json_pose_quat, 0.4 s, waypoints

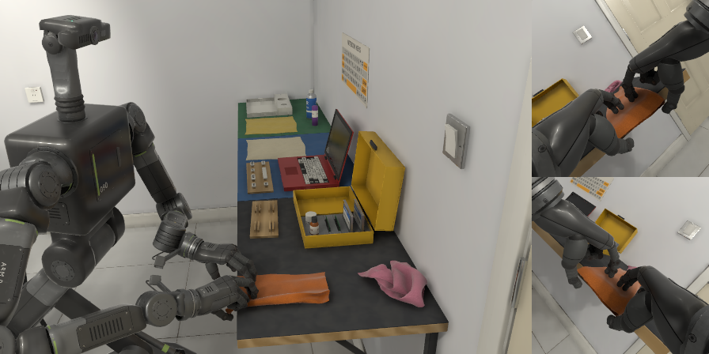R 435 -143 -5, 41 40 -82, 64 51 57, 58, tips 15 10 124, 23 84 125, 6 84 125, -10 40 66, -21 39 59. L 418 -72 -3, 55 -13 -82, -82 10 -57, 59, tips 15 -10 124, 24 -85 126, 6 -84 125, -10 -40 66, -21 -39 59. Base. Camera 677 -969 713, -18 89 -41, 98 17 -5
{"right": {"position": [0.435, -0.143, -0.005], "rotation": [0.103, 0.405, 0.863, 0.282], "gripper": 0.058, "thumb": [0.015, 0.010, 0.124], "index": [0.023, 0.084, 0.125], "middle": [0.006, 0.084, 0.125], "ring": [-0.010, 0.040, 0.066], "little": [-0.021, 0.039, 0.059]}, "left": {"position": [0.418, -0.072, -0.003], "rotation": [0.174, -0.625, 0.721, -0.243], "gripper": 0.059, "thumb": [0.015, -0.010, 0.124], "index": [0.024, -0.085, 0.126], "middle": [0.006, -0.084, 0.125], "ring": [-0.010, -0.040, 0.066], "little": [-0.021, -0.039, 0.059]}, "base": [0.000, 0.000, 0.000]}

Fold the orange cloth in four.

{"right": {"position": [0.439, -0.143, 0.005], "rotation": [0.101, 0.398, 0.867, 0.282], "gripper": 0.028, "thumb": [0.016, 0.031, 0.122], "index": [0.023, 0.072, 0.125], "middle": [0.006, 0.073, 0.124], "ring": [-0.010, 0.040, 0.063], "little": [-0.021, 0.039, 0.057]}, "left": {"position": [0.422, -0.072, 0.007], "rotation": [0.177, -0.624, 0.720, -0.247], "gripper": 0.046, "thumb": [0.015, -0.017, 0.124], "index": [0.024, -0.078, 0.126], "middle": [0.006, -0.077, 0.125], "little": [-0.021, -0.039, 0.060]}}
